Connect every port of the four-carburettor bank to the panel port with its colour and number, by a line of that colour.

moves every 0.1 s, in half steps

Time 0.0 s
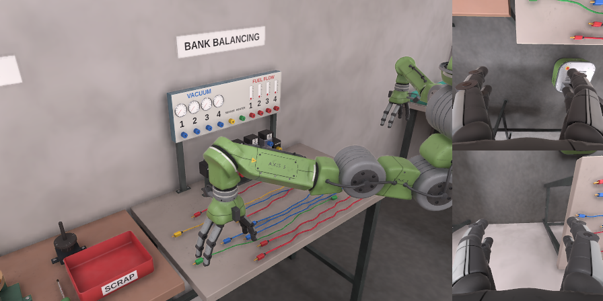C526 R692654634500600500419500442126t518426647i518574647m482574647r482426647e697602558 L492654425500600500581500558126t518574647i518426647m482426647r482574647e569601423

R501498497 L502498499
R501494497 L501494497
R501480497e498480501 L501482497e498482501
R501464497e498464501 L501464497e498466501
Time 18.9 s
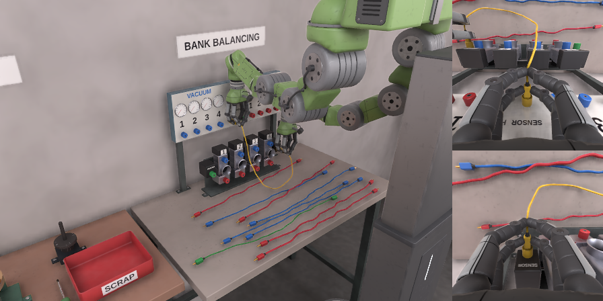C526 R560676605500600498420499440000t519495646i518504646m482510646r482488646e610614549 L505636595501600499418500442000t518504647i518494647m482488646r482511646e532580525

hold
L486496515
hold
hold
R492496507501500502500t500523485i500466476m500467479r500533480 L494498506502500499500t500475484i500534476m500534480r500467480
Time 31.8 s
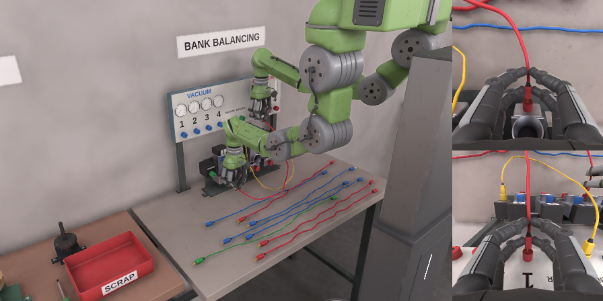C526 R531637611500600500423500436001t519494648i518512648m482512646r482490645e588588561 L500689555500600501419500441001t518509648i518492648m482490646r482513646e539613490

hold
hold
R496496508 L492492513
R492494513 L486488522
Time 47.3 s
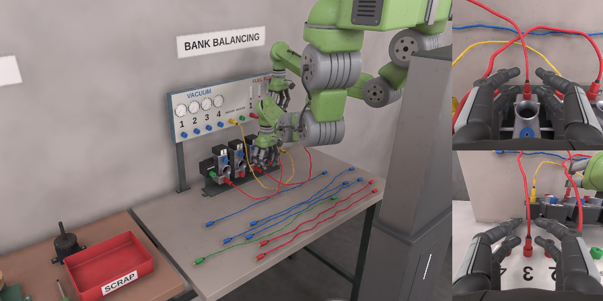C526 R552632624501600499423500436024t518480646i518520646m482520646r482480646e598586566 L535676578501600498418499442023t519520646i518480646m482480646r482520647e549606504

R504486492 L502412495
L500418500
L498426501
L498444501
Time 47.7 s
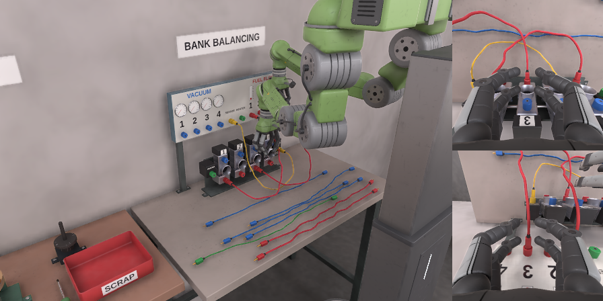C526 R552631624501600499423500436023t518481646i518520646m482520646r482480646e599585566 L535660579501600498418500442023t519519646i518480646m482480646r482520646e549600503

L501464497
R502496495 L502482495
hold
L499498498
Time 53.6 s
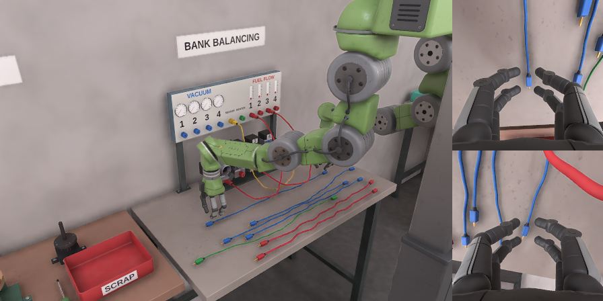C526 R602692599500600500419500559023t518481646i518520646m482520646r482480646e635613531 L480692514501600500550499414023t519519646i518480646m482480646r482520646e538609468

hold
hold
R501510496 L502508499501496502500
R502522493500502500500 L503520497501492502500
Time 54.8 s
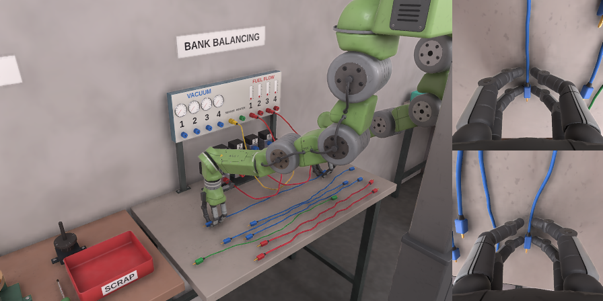C526 R602702598500600501420500560010t518488646i518514646m482514647r482486647e635615532 L480702514500600500556500417008t519511646i518487646m482486647r482513647e537611469

Rt500504500i500495500m500501500r500499500 Lt500495500i500504500m500500499
Rt500504500m500501500r500499500 Lt500495500i500504500m500500499r500500499
Rt500504500i500495500r500500499 Lt500495500i500505500
R502500499t500504500i500495500 Lt500495500i500505500
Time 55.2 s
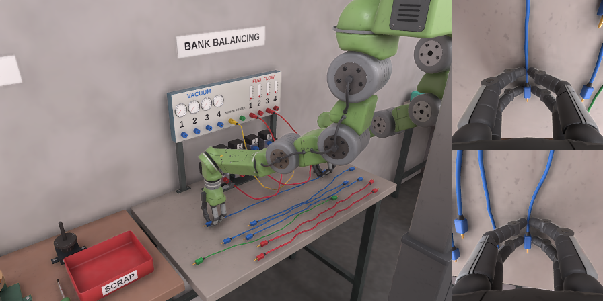C526 R602702598500600501420500560001t518493646i518510647m482515647r482486647e635615532 L480702514500600500556500417001t519506647i518489647m482486647r482514647e537611469

Rt500504500i500495500 Lt500494500i500506500
Rt500505500i500494500 Lt500494499i500507499
Rt500506500i500493499 Lt500491496i500512495m500510497r500490497
Rt500506499i500492499 Lt500480488i500528484m500525488r500475488
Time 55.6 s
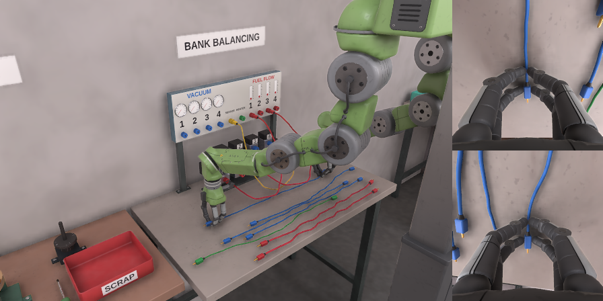C526 R602701598500600501420499560000t518494648i518509648m482515647r482486646e635615532 L480701514500600500556500417000t519506648i518489648m482487646r482512646e537611469

Rt500509496i500487494m500489496r500510497 Lt500471481i500540473m500537478r500463478
Rt500520489i500472484m500474488r500525489 Lt500469480i500542471m500538476r500462476
Rt500529481i500460471m500462477r500536478 Lt500470480
Rt500529480i500458469m500462475r500537476
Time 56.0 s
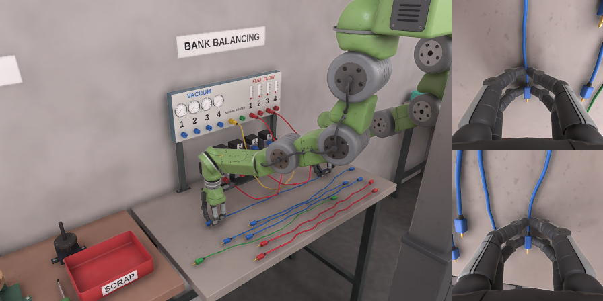C526 R602701598500600501420499560000t518496648i518508648m482512646r482489646e635615532 L480702514500600500556500417000t519505648i518490648m482488646r482511646e537611469

R503500497i500458470m500462476 L501498497
R504484494m500463476 L502490499
R509468488 L500480500
R525460464502492499500e526510453 L500464500500508500500
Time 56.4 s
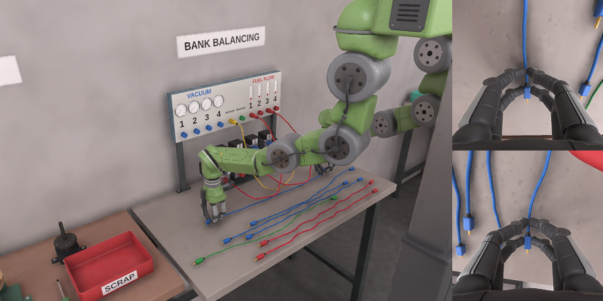C526 R602698597500600501420499560000t518495647i518508648m482511646r482489646e636615530 L480700514500600500556500417000t519505648i518490648m482488646r482511646e537611469

R549468434500484500500e541518424 L502454499500518500500
R563480414500478500500 L502446499500526500500e507492495
R561486413500474500500 L503446501500532500500e506494498
R524478422499470498500 L501448504500536500500
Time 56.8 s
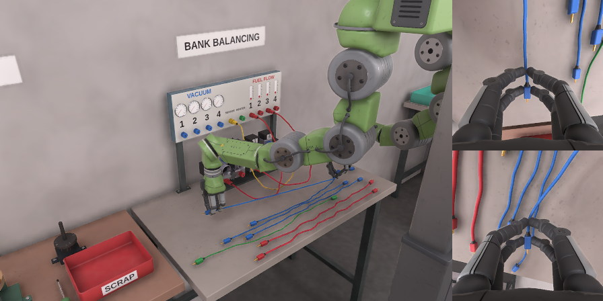C526 R614693579499600501411499546000t518496647i518508648m482511646r482489646e645617511 L481688515500600500537500407000t519505648i518490648m482488646r482511646e539610468

R476464438499470498500 L499448509500536500500
R437460446499470498500 L500450511500536500500
R416462447497470499500 L501450510500536500500
R409464445498470501500 L503448509500534500500
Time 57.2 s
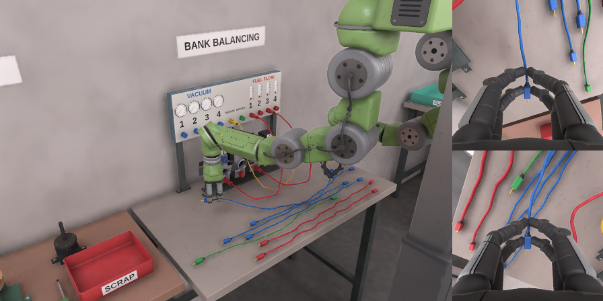C526 R600685568500600501403500526000t518496647i518508648m482511646r482489646e647615506 L480678517500600500512500401000t519505647i518490648m482488646r482511646e540607468

R408464443498470501500 L505448509500534500500
R408464443498470501500 L506448506500534500500
R406464444498470501500 L505448507500536500500
R407464446498470501500e462498518 L503448509500536500500
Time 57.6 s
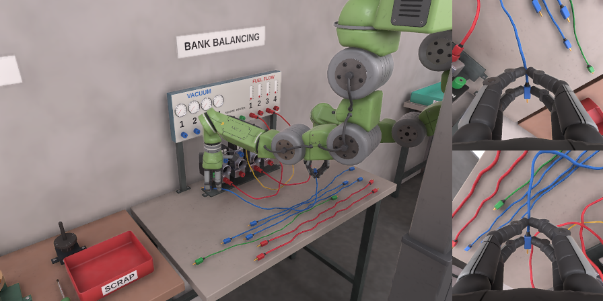C526 R581677557501600501400501504000t518496647i518508648m482511646r482489646e642612508 L481667519499600501486500401000t519504647i518490648m482488646r482511646e540604468

R407466446498470501500e455496516 L503448509497534499500
R408466448499470503500 L503448509497534499500
R409466445499472503500 L503448509500536500500
R411466444498472501500 L505450509500536500500
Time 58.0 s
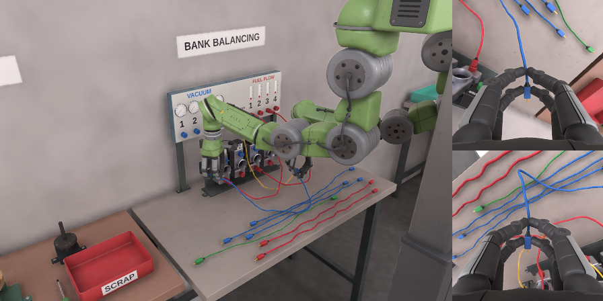C526 R561671546500600501401500483000t518496647i518508648m482511646r482489646e632610511 L481656521499600500461500408000t519504647i518490648m482488646r482511646e540600470

R409466447498470501500 L503448509500534500500
R409466447498470501500 L503446509500534500500
R409466447499472503500 L503450509499534498500
R408464448501472502500 L502448512499534498500
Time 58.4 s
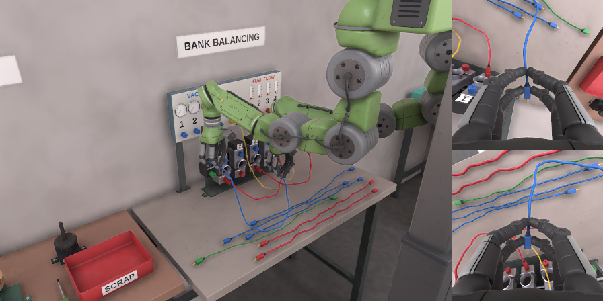C526 R541664534500600500407500462000t519496647i518508648m482511646r482489646e617605512 L482646523500600500439500421000t519504647i518490648m482488646r482511646e539596472

R410466449500470500500 L503450514500534500500
R415466456498470501500 L501454515500536500500
R424470463499472503500 L497460516500534500500
R445480481499478503500 L495474515500528500500
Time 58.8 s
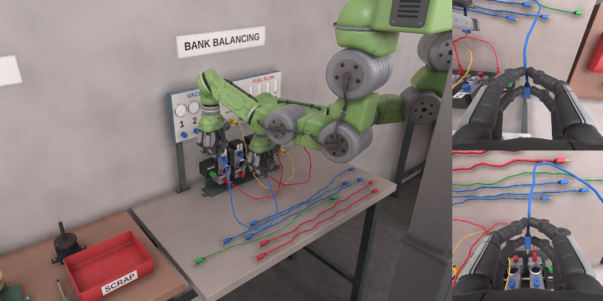C526 R523658526501600500417501444000t519496647i518508648m482511646r482489646e600598511 L480637527500600500421500438000t519504647i518490648m482488646r482511646e536591474

R468488499499484503500 L498490511500520500500
R489494504501490502500 L500496506500510500500
R501496502501496502500
hold
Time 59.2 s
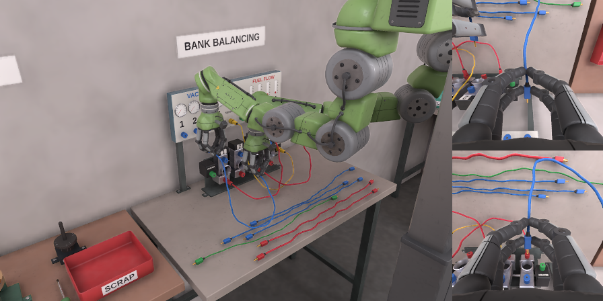C526 R520657527500600500421500439000t519496647i518508648m482511646r482489646e596595512 L480636528500600500417500444000t519504647i518490648m482488646r482511646e535591476

hold
hold
hold
R503500501 Li500542470
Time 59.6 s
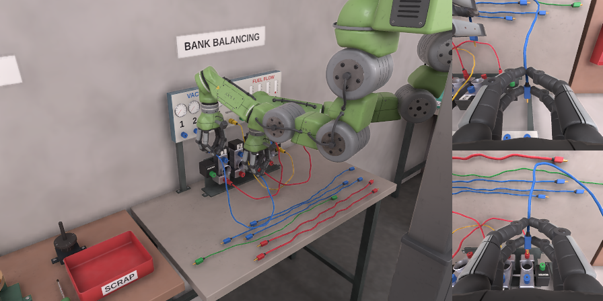C526 R520657526500600500421500439000t519496647i518508648m482511646r482489646e596596512 L480636528500600500417500444000t519504647i518490648m482488646r482511646e535591476

hold
R504500501
hold
hold
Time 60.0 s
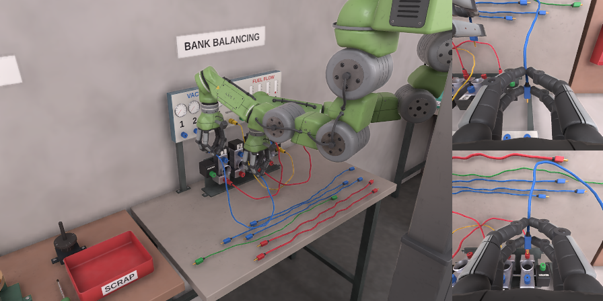C526 R520657527500600500421500439000t519496647i518508648m482511646r482489646e596596512 L480636528500600500417500444000t519504647i518490648m482488646r482511646e535591476

hold
hold
B501500500
B509500500
B521499500
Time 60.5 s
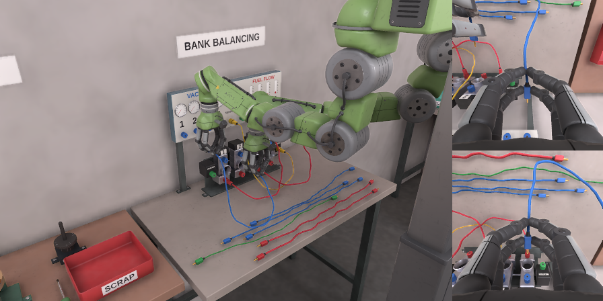C526 R519657528500600501421500439000t519495647i518508648m482511646r482489646e595596513 L479636529500600501417500444000t519504647i518489648m482488646r482511646e534591477

B532498500
B537498500
B536499500
B529499500
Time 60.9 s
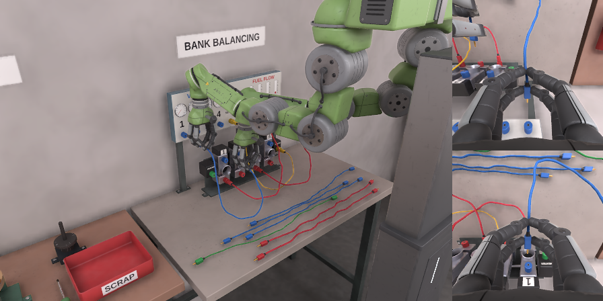C526 R510658542500600500421500439000t519495647i518508648m482511646r482489646e587596525 L470637543500600500417500444000t519504647i518489648m482488646r482511646e526591489

B516500500
hold
hold
hold
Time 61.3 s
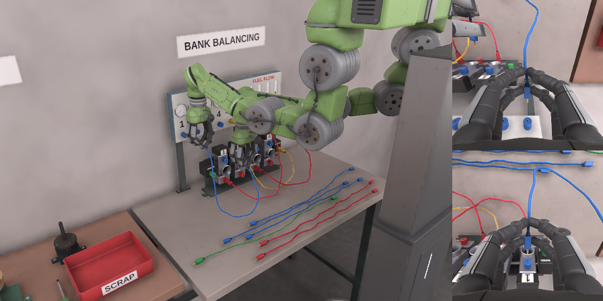C526 R509657542500600501421500439000t519495647i518508648m482511646r482489646e586596527 L469636543500600501417500444000t519504647i518489648m482488646r482511646e525591491

hold
hold
hold
hold
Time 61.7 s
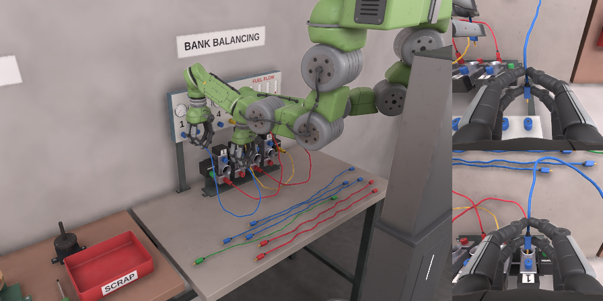C526 R509657543500600500421500439000t518495647i518508648m482511646r482489646e585596528 L469636544500600500417500444000t519504647i518489648m482488646r482511646e524591492

hold
hold
hold
hold
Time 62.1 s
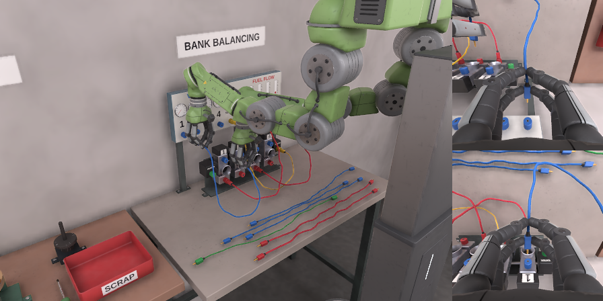C526 R509657542500600501421500439000t518495647i518508648m482511646r482489646e585596528 L469636543500600501417500444000t519504647i518489648m482488646r482511646e524591492

hold
R497506510 L497500510
R494514513 L494498513
R491524516 L489496517
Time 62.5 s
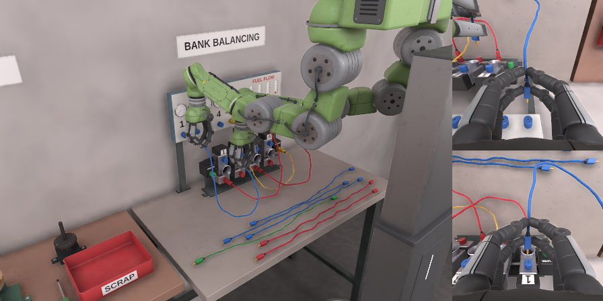C526 R508659544500600500421500439000t518495647i518508648m482511646r482489646e584596528 L468636546500600500417500444000t519504647i518489648m482488646r482511646e523590493

R488530519 L486496522
R485526522 L485496524
R486520526 L487496524
R488510521 L491498518
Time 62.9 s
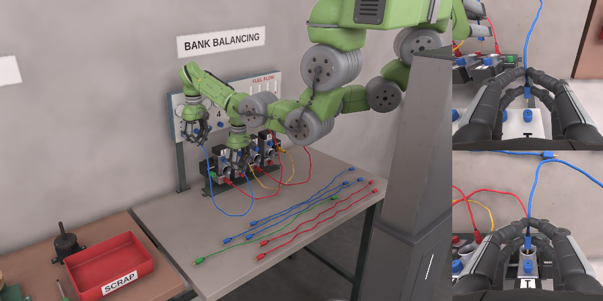C526 R504665549500600500421500439000t518495647i518508648m482511646r482489646e580595531 L464636551500600500417500444000t519504647i518489648m482488646r482511646e519588497

R494504513 L495496510
R498498505 L499498504
hold
L506498498
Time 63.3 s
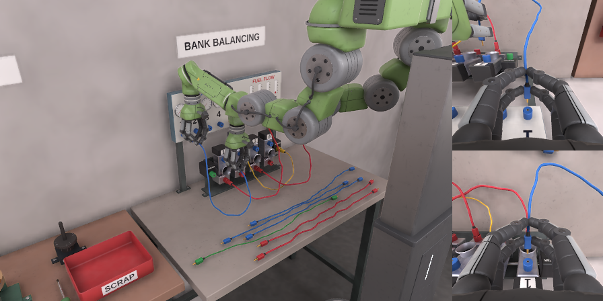C526 R503665550500600500421500439000t518495647i518508648m482511646r482489646e578594532 L463636552500600500417500444000t519504647i518489648m482488646r482511646e518587498

hold
hold
hold
hold
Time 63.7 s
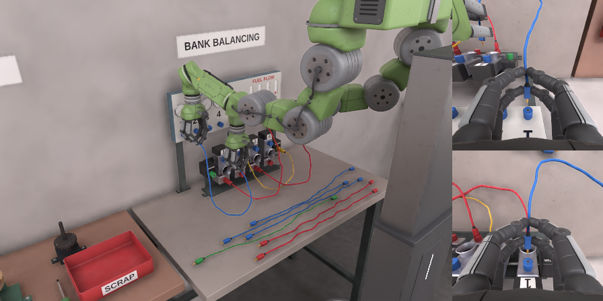C526 R503665551500600500421500439000t518495647i518508648m482511646r482489646e578594532 L463636552500600500417500444000t519504647i518489648m482488646r482511646e518587498

hold
R503496501
L504498501
hold
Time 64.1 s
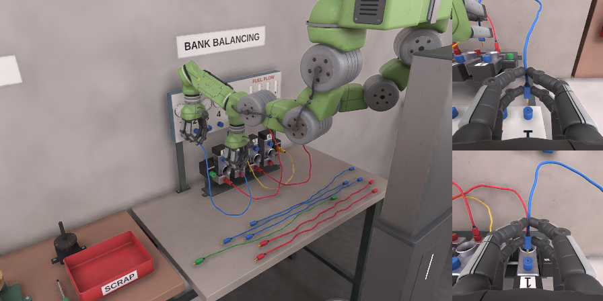C526 R503665551500600500421500439000t518495647i518508648m482511646r482489646e578594532 L463636552500600500417500444000t519504647i518489648m482488646r482511646e518587498

hold
hold
hold
R496502512 L493498509
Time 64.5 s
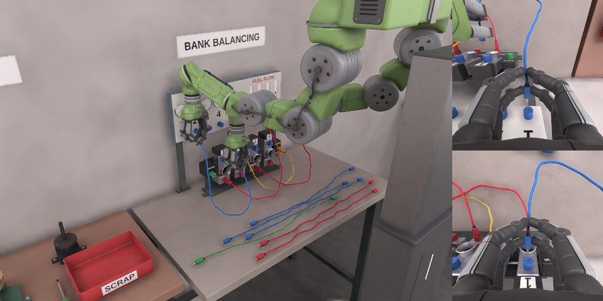C526 R503665551500600500421500439000t518495647i518508648m482511646r482489646e578594532 L463636552500600500417500444000t519504647i518489648m482488646r482511646e518587499

R486504522498498501500 L484500520
R483504525 L483498523498500501500
R486500522 L486498522
R491496518 L490496518
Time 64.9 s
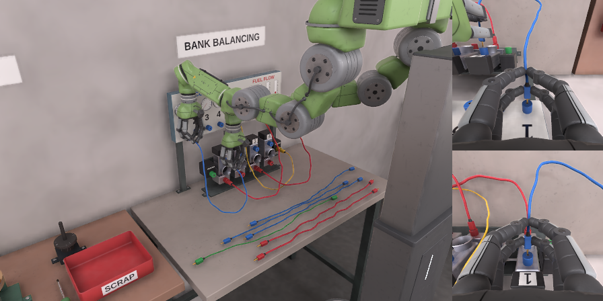C526 R500666556500600499421500438000t518495647i518508648m482511646r482489646e574591535 L460636556500600499417500444000t519504647i518489648m482488646r482511646e515584503

R495494515 L493496515
R499496509
L499496504503500501500
L499498504
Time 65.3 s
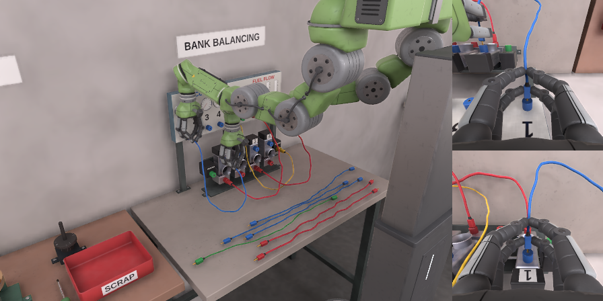C526 R499666557500600499421500438000t518495647i518508648m482511646r482489646e572589537 L459636558500600500417500444000t519504647i518489648m482488646r482511646e513583505

hold
R499496504
hold
hold
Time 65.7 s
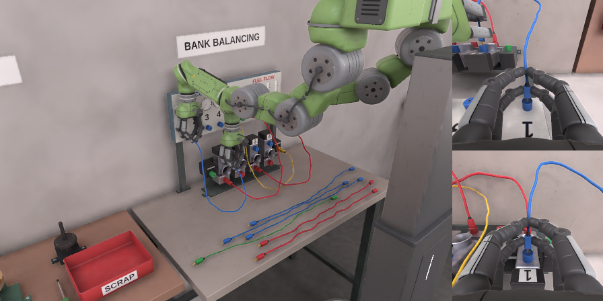C526 R499666557500600499421500438000t518495647i518508648m482511646r482489646e572589537 L459636558500600500417500444000t519504647i518489648m482488646r482511646e513583504

hold
hold
R496490512 L497496510
R490486518 L495494515
R485486524 L493494515
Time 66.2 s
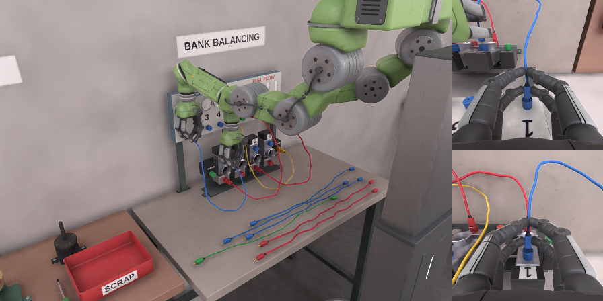C526 R498665558501600499422500438000t518495647i518508648m482512646r482489646e570587538 L458636558500600499417500444000t519504647i518489648m482488646r482511646e512583505

R484486527 L491492516
R483484525 L490494518
L487494524
R488492519 L486494526
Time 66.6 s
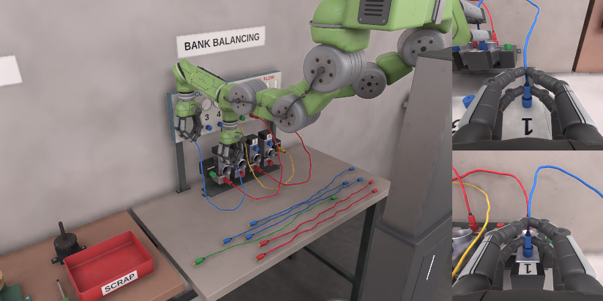C526 R497664559501600499422500438000t518495647i518508648m482512646r482489646e568584539 L457636559501600499417500444000t519504647i518489648m482488646r482511646e511581507

R490494518 L487494524
hold
hold
hold
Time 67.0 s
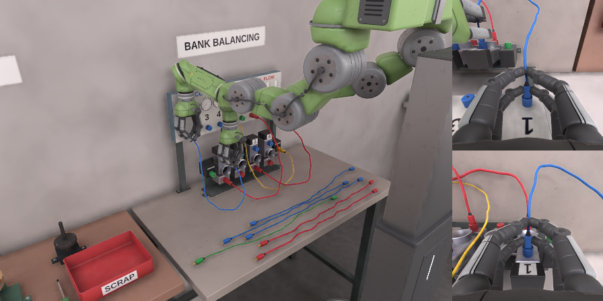C526 R497665559501600499422500438000t518495647i518508648m482512646r482489646e568584539 L457636560501600498417500444000t519504647i518489648m482488646r482511646e510580508

Rr500536477
R494494513t500526483i500463474m500466479r500533480 L493494515503500501500t500474483i500539474m500534479r500467479
R499496504501500502500t500510492i500480488m500481490r500518491 L499496504500500500500t500490492i500522487m500519490r500482490
R504498501500500500500t500492498i500503497m500500499r500499499 L502496499t500508498i500500496m500500499r500501499
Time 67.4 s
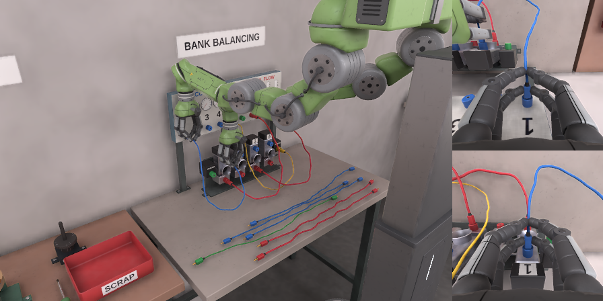C526 R497665559501600498422500438000t519494647i518507647m482512646r482489646e569585539 L457636560501600498417500444000t519506647i518490648m482488646r482511646e511580507

Rt500486499i500512499m500507500r500492501 Lt500514500i500491499m500493501r500508501
R503498501t500485500i500514500m500508500r500491501 L503496501t500515500i500489499m500492501r500509501
Rt500489501i500514501m500507500r500491501 Lm500492501r500509501
R506496494t500497501i500506501m500504501r500496501 L506494494t500503500i500496500m500496500r500504500
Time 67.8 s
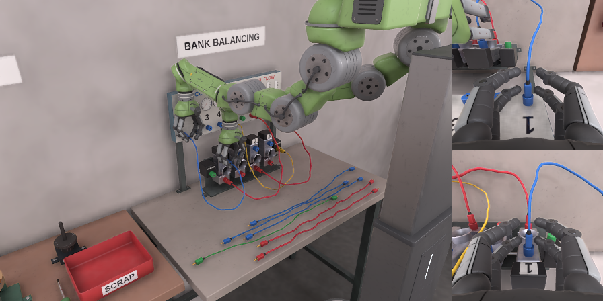C526 R497665560501600498422500438026t519479646i518521646m482520646r482480647e569586539 L457636560501600498417500444025t519521646i518480646m482480647r482520647e511581507

R511490490i500501500m500500501r500499500 L511488488m500499500r500501500
R516482484i500498500r500501500 L515484482m500501500r500499500
R518476479t500501500 L518478479
R517478481 L516478484r500499500
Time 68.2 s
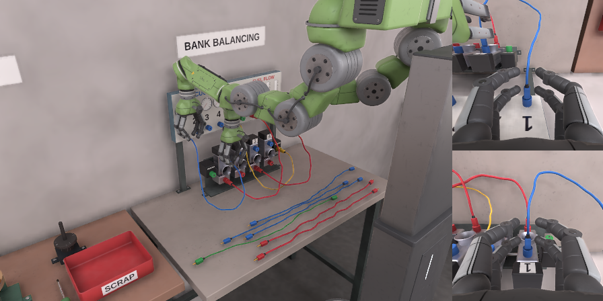C526 R499661556501600499422500438024t519480647i518520646m482520647r482480647e573588536 L459633557501600499417500444024t519520646i518480646m482480647r482520647e513581504

R512482492 L510482492
R506488498 L506490498
hold
L502498499
